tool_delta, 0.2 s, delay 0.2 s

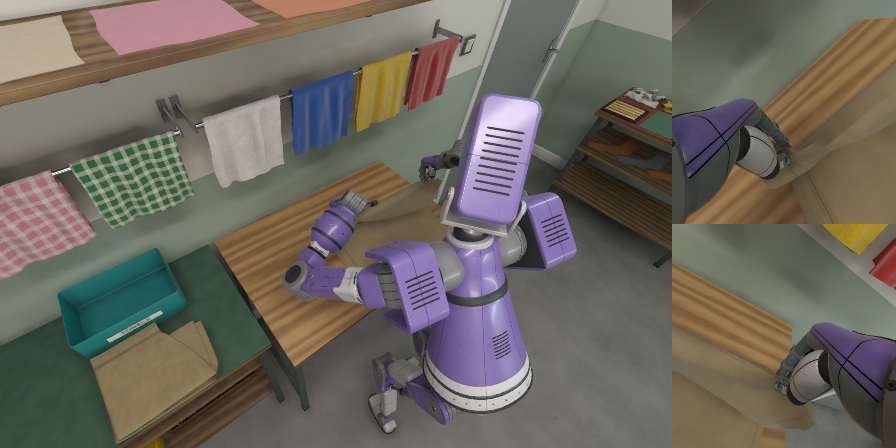R 370 853 980, 0 100 -1, -41 1 91, 0, tips 16 44 122, 20 60 126, 4 58 125, -13 53 122. L 41 931 832, 1 100 -1, 40 -1 -91, 0, tips 12 -47 121, 21 -59 126, 2 -58 126, -13 -51 122. Base. Camera 1052, 2 75 66, 100 -2 0

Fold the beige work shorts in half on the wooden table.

R499502501500500500499t504530483i500477490m501489495r500499500 L501498501500500500500t508472483i499524489m503513494r500500500 B489512485
